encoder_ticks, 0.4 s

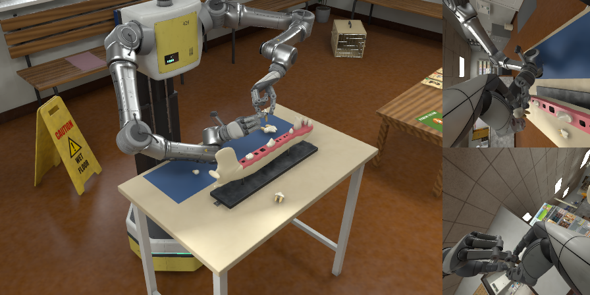R joints 43 34 -83 91 -87 -71 -148, 579 25 258, 44 84 31, 71 -54 45, 15, tips 15 26 134, 17 67 135, 7 47 72, -11 45 64. L joints 63 60 -64 127 86 -36 -65, 577 40 264, 58 -38 -72, 57 82 3, 12, tips 15 -29 134, 17 -68 136, 7 -47 80, -11 -43 71. Torso joints 805. Base. Camera 1480 -1031 1064, -60 56 -57, 69 72 -1
2538,2433,1105,3078,1054,1237,361,15,15,26,134,17,67,135,7,47,72,-11,45,64,2767,2734,1315,3491,3026,1639,1303,12,15,-29,134,17,-68,136,7,-47,80,-11,-43,71,805,0,0,2048

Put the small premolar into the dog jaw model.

2538,2433,1105,3078,1054,1236,361,7,14,32,133,18,62,134,7,47,72,-11,45,64,2766,2735,1315,3492,3023,1640,1305,2,16,-36,134,18,-61,136,7,-47,80,-11,-43,71,805,0,0,2048
